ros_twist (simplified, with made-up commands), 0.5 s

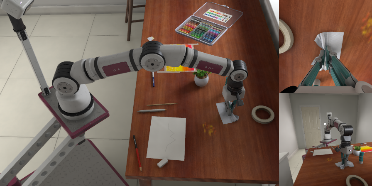R 842 -484 17, 0 -1 -100, -87 49 0, 3. Camera -1 -1014 1162, 38 57 -73, 78 -62 -7

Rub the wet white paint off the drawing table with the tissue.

twist: {linear: {x: 0.020, y: 0.035, z: 0.000}, angular: {x: 0.00, y: 0.00, z: 0.00}}
gripper: {position: 0.005}
